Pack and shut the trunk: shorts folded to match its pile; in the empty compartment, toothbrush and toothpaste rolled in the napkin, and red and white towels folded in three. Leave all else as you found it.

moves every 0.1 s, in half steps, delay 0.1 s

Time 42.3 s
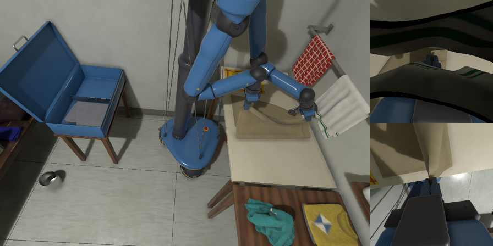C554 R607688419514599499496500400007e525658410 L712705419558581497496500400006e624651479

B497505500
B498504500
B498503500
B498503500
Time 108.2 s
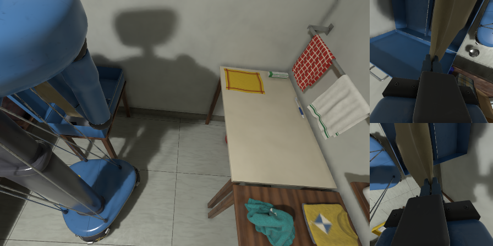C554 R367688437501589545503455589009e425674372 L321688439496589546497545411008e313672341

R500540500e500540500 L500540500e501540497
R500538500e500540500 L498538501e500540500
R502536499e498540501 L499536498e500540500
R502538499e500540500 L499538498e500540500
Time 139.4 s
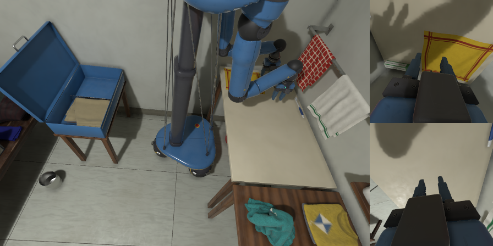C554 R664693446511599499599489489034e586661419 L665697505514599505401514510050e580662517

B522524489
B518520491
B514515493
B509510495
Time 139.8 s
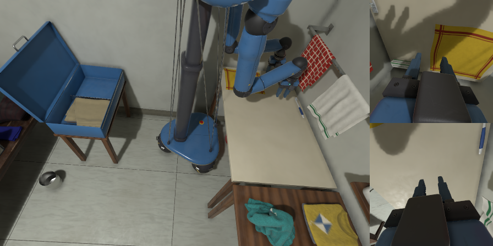C554 R673693453510599498598489486034e595661430 L676697511514599505402514514050e593662528

B505506497
hold
hold
hold
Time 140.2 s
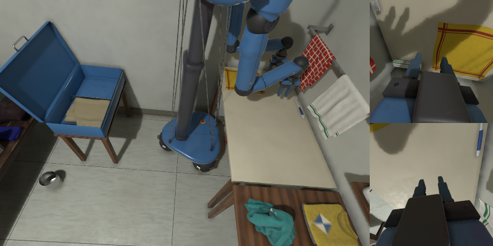C554 R674693454511599498598489486034e596661431 L677697512514599505402514514050e595662529

hold
hold
R515508504499498498496 L506504513498486501512
R527514505499498494500 L510508524496472500500
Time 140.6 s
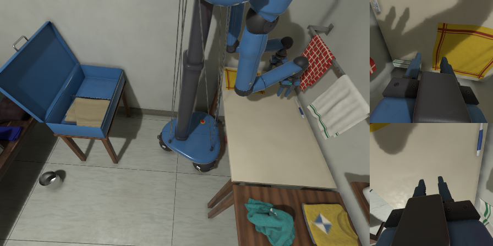C554 R675694454511599498598489486034e597661431 L677697513514599505401514510050e595662529

R531516505500498491500 L512508528494468501500
R531516505500498491500 L509508527494468501500
R531516505498498492500 L509510527494468501500
R530516505498496492500 L509510527494468501500
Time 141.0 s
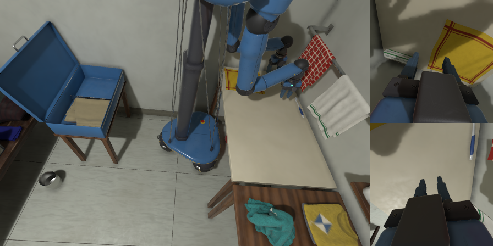C554 R681697455516599498598483488030e598661432 L679699518513599504402513488062e596662530

R530516505500496491500 L512508528496468500500
R531516505500498491500 L512508528496468500500
R531514505498498492500 L512508528494468501500
R530514505498496492500 L511508526494468501500
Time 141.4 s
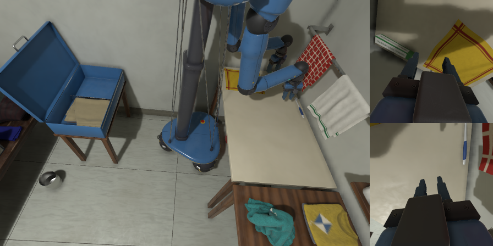C554 R689701456523597497597477490030e601660433 L682701525511599502409511460062e598662531

R530516505501496493500 L511508526496468500500
R530516505501498493500 L509508527496468502500
R531516505500498491500 L509508527495468503500
R530516503498498492500 L511508526494468501500
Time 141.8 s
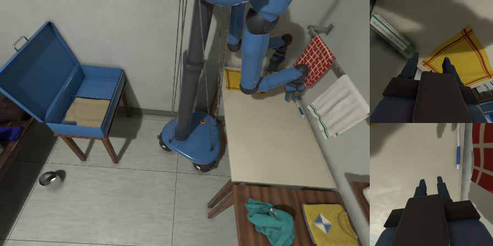C554 R696705457529596498595471493030e604659434 L685703531510600500422508438062e601661533

R528516502498498492500 L513510522495470498500
R526516503501498493500 L514512520496472497500
R525518501501498493500 L512512521496472497500
R527518500499498494500 L513512518496472497500
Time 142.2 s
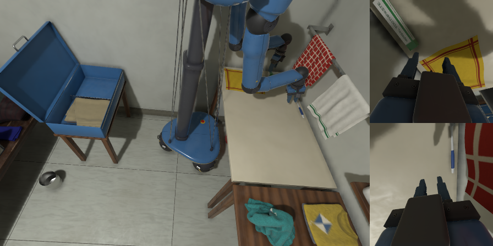C554 R702709458534594498594466494030e606659434 L688706536511599499438506422062e602661534

R527518500499500494500 L513512518496472497500
R527516500499500494500 L514510520496472497500
R527516500501498493500 L514512520496472497500
R525518501501498493500 L514512520496472497500
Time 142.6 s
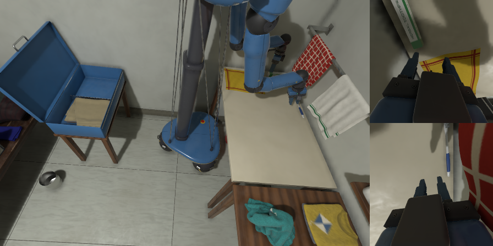C554 R709713458538592498592462495030e610657435 L691709540513599499457504410062e604660535

R525518501499500494500 L513512518496472497500
R527516500498500492500 L513512518496472497500
R527516500499498494500 L513512518496472497500
R525518501501498493500 L514510520496472496500
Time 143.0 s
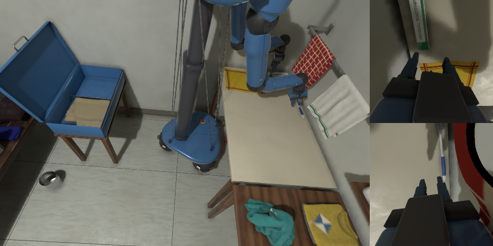C554 R714717458543590498590457496030e613656436 L694712544515599499478502402062e606660536

R525516501501498493500 L514512520496470497500
R522516500499498494500 L513510516496472497500
R516508501 L507506510
L502502504500496500500
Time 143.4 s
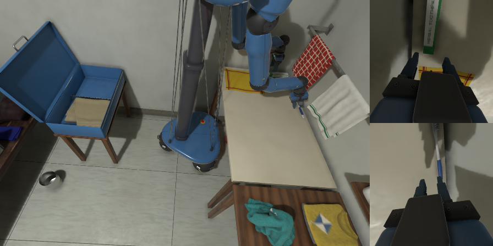C554 R719721458546589498589454497030e616655436 L697714548517598499496500400062e607659537

hold
R497500499
hold
hold
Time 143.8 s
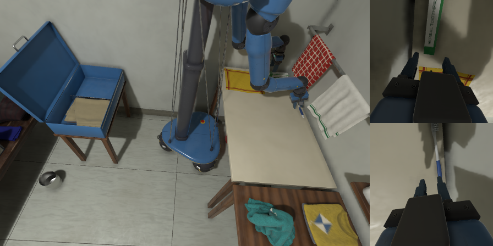C554 R719721458547588498588453497030e617654436 L697714548517599499496500400062e608659537

R497500499
L499498498
R497498499
hold
L498500501
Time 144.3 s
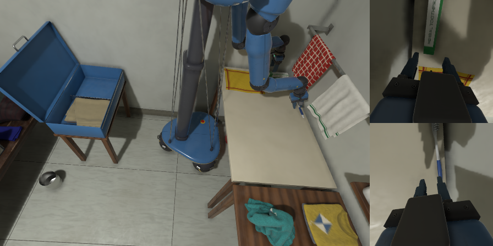C554 R719720458547588498588453497030e616655436 L697714548517599499496500400062e608659537

hold
R500504500 L500502500
R500514500e500514500 L500512500e500514500
R500526500e498530501 L500526500e498530501
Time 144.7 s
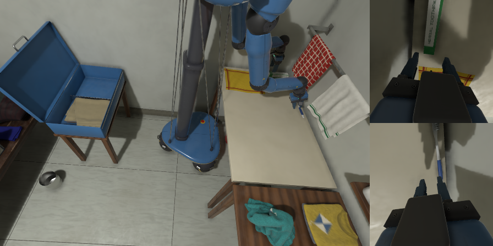C554 R719722458547588498588453497030e616656436 L697715548517599499496500400062e607660537

R500530500e497536499 L500532500e498536501
R500524500e498526501 L500524500e500526500
L500510500
hold
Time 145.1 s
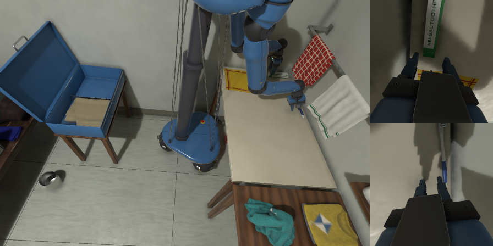C554 R719727458547588498588453497030e616661436 L697720548517599499496500400062e607666537

hold
hold
hold
hold
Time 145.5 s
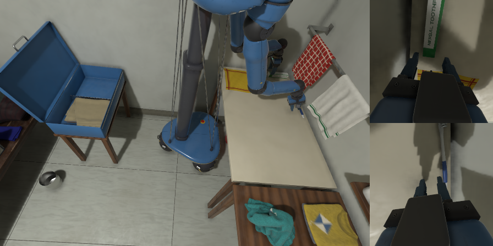C554 R719727458547588498588453497030e616661436 L697720548517599499496500400062e607666537

R516500501500500504500 L519502502501498506500
R533500499500500509500 L537504506499498512500
R540500500502502513500 L546506506500498513500
R540502500502502513500 L546508506501498515500
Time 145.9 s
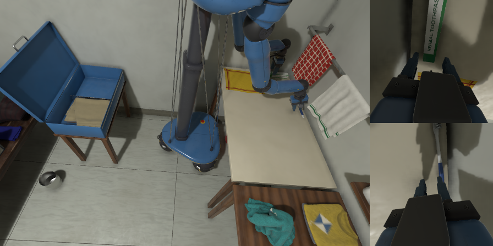C554 R723727458543590498590457497030e621658437 L702721549511599499497500400062e614663538

R538498501501500511500 L543504505501498515500
R534498501501500511500 L538502505500498513500
R521502501499500507500 L526508503
R508506498 L514514502
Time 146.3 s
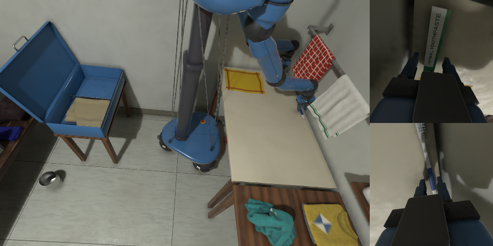C554 R732728458534594498594466496030e638646440 L712723550500600500499500400062e633653540

R502510499 L509518500500500500500
R503508501 L509516500
R503510501 L511518499
R502512499 L511518499
